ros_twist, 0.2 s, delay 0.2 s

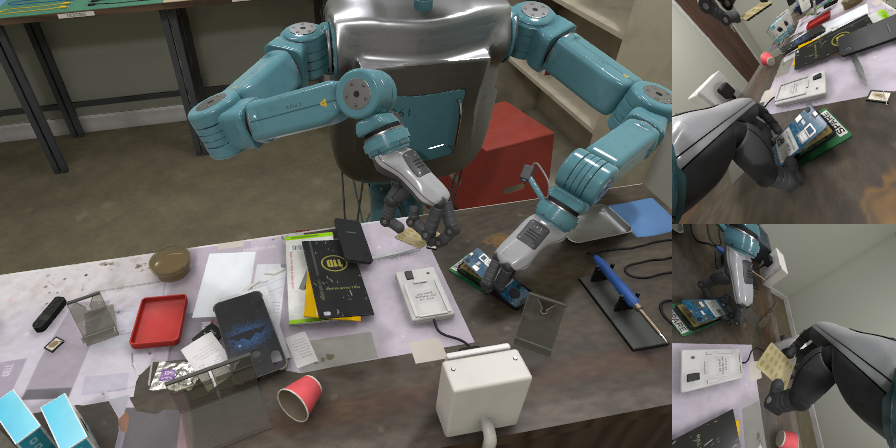R 635 -129 154, 20 -17 -96, 73 69 3, 24, tips 17 20 107, 17 74 107, 6 44 66. L 606 33 10, -13 -13 -98, -59 80 -3, 26, tips 16 -18 107, 17 -75 107, 6 -43 75. Base. Camera 1172 -288 646, -77 7 -63, 13 99 -5

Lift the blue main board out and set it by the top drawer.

right_twist: {linear: {x: 0.000, y: 0.000, z: 0.000}, angular: {x: 0.00, y: 0.00, z: 0.00}}
right_gripper: {position: 0.010}
right_thumb: {thumb_x: 0.000, thumb_y: 0.000, thumb_z: 0.000}
right_index: {index_x: 0.000, index_y: 0.000, index_z: 0.000}
right_middle: {middle_x: 0.000, middle_y: 0.000, middle_z: 0.000}
left_twist: {linear: {x: 0.000, y: 0.000, z: 0.000}, angular: {x: 0.00, y: 0.00, z: 0.00}}
left_gripper: {position: 0.021}
left_thumb: {thumb_x: 0.002, thumb_y: -0.014, thumb_z: -0.006}
left_index: {index_x: 0.000, index_y: 0.012, index_z: -0.004}
left_middle: {middle_x: 0.000, middle_y: 0.000, middle_z: -0.017}
cmd_vel: {linear: {x: 0.000, y: 0.000}, angular: {z: 0.00}}
